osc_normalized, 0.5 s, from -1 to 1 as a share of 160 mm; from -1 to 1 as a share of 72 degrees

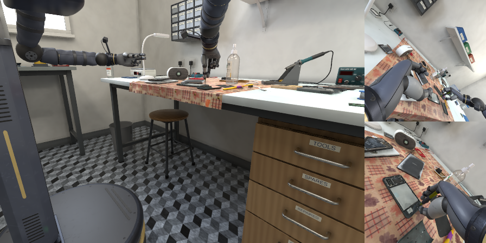R 593 -138 815, 9 15 -98, 84 52 16, 17, tips 15 30 125, 24 63 125, 6 63 126, -10 40 66, -21 39 59. L 469 230 906, 29 -96 0, -96 -29 0, 35, tips 15 -22 124, 24 -72 125, 6 -72 125, -10 -40 66, -22 -39 59. Base. Camera -69 -724 856, 63 72 -29, 75 -66 0

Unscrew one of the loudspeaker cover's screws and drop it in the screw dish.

[0.002, 0.024, 0.004, 0.001, -0.003, -0.637, 0.63, 0.000, 0.000, 0.000, 0.000, 0.000, 0.000, 0.000, 0.000, 0.000, 0.000, 0.000, 0.000, 0.000, 0.000, 0.000, 0.000, 0.000, 0.000, 0.000, 0.000, 0.000, 0.28, 0.000, 0.000, 0.000, 0.000, 0.000, 0.000, 0.000, 0.000, 0.000, 0.000, 0.000, 0.000, 0.000, 0.000, 0.000, 0.000, 0.000, 0.000]
